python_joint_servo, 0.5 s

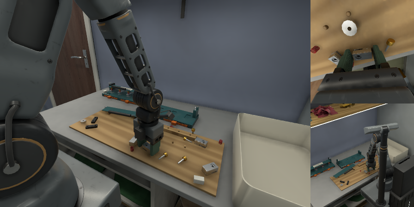R joints 16 19 137 0 25 -1, 354 -85 29, 0 0 -100, -26 -96 0, 54. Torso joints 438. Base. Camera 11 -287 377, 81 42 -41, 46 -89 1
arm.servo_j([0.282, 0.324, 2.388, 0.001, 0.432, -0.014])
arm.gripper.move(0.054)
torso.move(0.438)
base.move(0.000, 0.000, 0.000)

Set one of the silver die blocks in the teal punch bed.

arm.servo_j([0.282, 0.324, 2.389, 0.001, 0.430, -0.014])
arm.gripper.move(0.037)
